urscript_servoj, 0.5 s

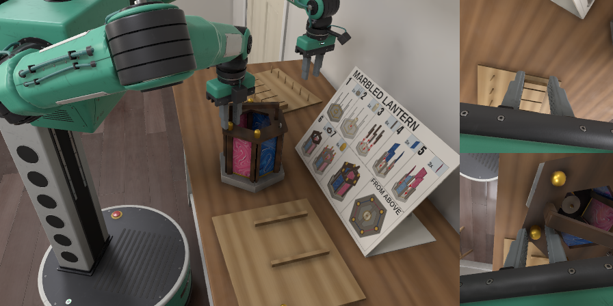R joints 118 21 -113 116 -71 68 -49, 458 -32 196, 0 0 -100, 71 71 0, 25. L joints 109 42 -113 88 -75 82 -7, 652 275 195, -1 0 -100, -75 -66 1, 33. Torso joints 607. Base. Camera 599 -825 740, -14 77 -63, 98 18 1
servoj([2.0523, 0.3716, -1.9764, 2.0253, -1.2404, 1.1926, -0.8568]) # right
rq_move(197) # right
servoj([1.8995, 0.7343, -1.9663, 1.5377, -1.3157, 1.4231, -0.1209]) # left
rq_move(178) # left
set_torso([0.607])
set_base([0.000, 0.000, 0.0000])

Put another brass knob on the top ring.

servoj([2.0734, 0.3893, -1.9542, 2.0222, -1.2108, 1.2225, -0.8762]) # right
rq_move(201) # right
set_base([0.000, 0.000, -0.0004])
